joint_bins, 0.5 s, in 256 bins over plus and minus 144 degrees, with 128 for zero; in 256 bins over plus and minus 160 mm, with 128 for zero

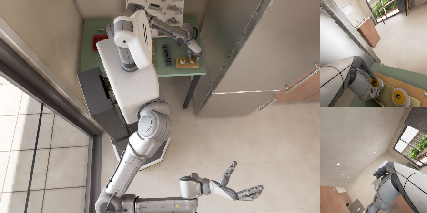R joints -52 30 43 130 -115 -12 -113, 311 -530 470, 96 24 13, 18 -91 37, 104, tips 9 -10 133, 25 112 135, 7 113 135, -11 113 131. L joints 24 55 -49 106 62 -44 -13, 557 259 54, -2 1 -100, -56 83 1, 14, tips 15 -30 134, 17 -73 135, 7 -48 68, -11 -46 60. Torso joints 899. Base. Camera -22 -415 1263, 16 32 -93, 92 -39 2

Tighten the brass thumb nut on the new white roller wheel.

128 128 128 128 128 128 128 255 128 128 128 128 128 128 128 128 128 128 128 128 116 107 141 130 81 103 177 39 128 130 128 127 128 128 128 128 135 128 130 134 128 128 128 128
